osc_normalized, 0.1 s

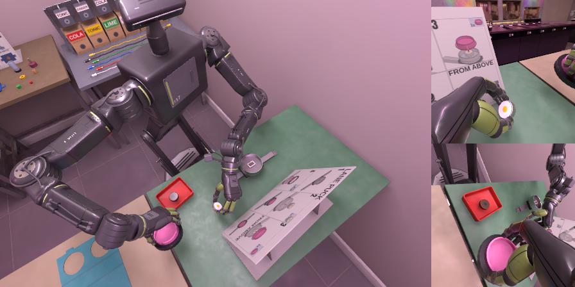R 365 -427 138, 25 -17 -95, -15 97 -21, 73, tips 16 4 125, 21 91 126, 4 94 125, -13 90 122, -27 89 109. L 444 -237 75, -14 -57 -81, -91 39 -12, 30, tips 15 -25 124, 24 -69 125, 6 -70 125, -10 -41 57, -21 -41 51. Base. Camera 627 -401 870, -38 39 -83, 78 63 -6

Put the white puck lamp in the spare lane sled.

[0.000, 0.000, 0.000, 0.000, 0.000, 0.000, -0.22, 0.000, 0.000, 0.000, 0.000, 0.000, 0.000, 0.000, 0.000, 0.000, 0.000, 0.000, 0.000, 0.000, 0.000, 0.000, -0.001, 0.061, 0.015, 0.031, -0.068, -0.085, 0.68, 0.000, 0.000, 0.000, 0.000, 0.000, 0.000, 0.000, 0.000, 0.000, 0.000, 0.000, 0.000, 0.000, 0.000, 0.000, 0.000, 0.000, 0.000]
